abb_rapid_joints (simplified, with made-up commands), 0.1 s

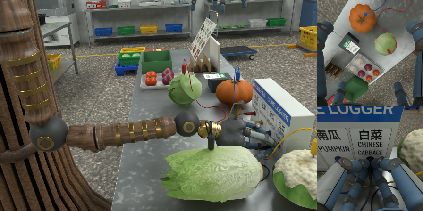R joints 46 -5 -55 97 -16 -24 148, 768 -116 61, 94 6 -34, -19 -72 -67, 12, tips 0 -15 180, 16 0 180, 0 16 180, -16 0 180. L joints 62 97 -81 101 99 -98 130, 665 385 456, 0 0 -100, 0 -100 0, 195, tips 0 110 179, 110 0 179, 0 -110 179, -110 0 179. Torso joints 442. Camera 479 -913 571, -7 91 -41, 100 5 -5
T_ROB_R: MoveAbsJ [45.7,-5.4,-55.2,97.0,-16.4,-24.2,147.9], v10, fine, tool0;
T_ROB_R: g_MoveTo 12.1;
T_ROB_R: Set_thumb [0.0,-15.3,179.8];
T_ROB_R: Set_index [16.2,0.2,179.8];
T_ROB_R: Set_middle [0.2,16.3,179.8];
T_ROB_R: Set_ring [-15.7,0.1,179.7];
T_ROB_L: MoveAbsJ [62.4,96.7,-80.5,101.4,98.5,-97.8,130.2], v10, fine, tool0;
T_ROB_L: g_MoveTo 195.4;
T_ROB_L: Set_thumb [0.0,109.7,178.8];
T_ROB_L: Set_index [109.8,0.0,178.8];
T_ROB_L: Set_middle [0.0,-109.7,178.9];
T_ROB_L: Set_ring [-109.8,0.0,178.8];
Set_torso [442.2];

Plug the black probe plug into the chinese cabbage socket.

T_ROB_R: MoveAbsJ [45.8,-5.3,-55.3,96.9,-16.5,-24.2,148.0], v10, fine, tool0;
T_ROB_R: g_MoveTo 0.0;
T_ROB_R: Set_thumb [0.0,2.6,169.8];
T_ROB_R: Set_index [-7.8,0.2,164.8];
T_ROB_R: Set_middle [0.2,-7.7,164.8];
T_ROB_R: Set_ring [7.3,0.1,164.7];
